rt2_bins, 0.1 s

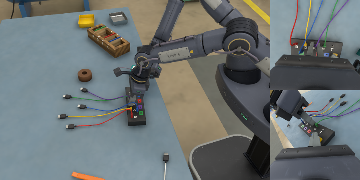R 530 -193 893, 64 65 -41, 56 -76 -33, 0. L 587 -131 897, 25 -7 -96, -25 -97 0, 10. Camera 810 616 1686, -23 -70 -68, -95 32 -1

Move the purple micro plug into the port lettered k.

0 128 128 128 128 128 128 255 128 128 128 128 128 128 255
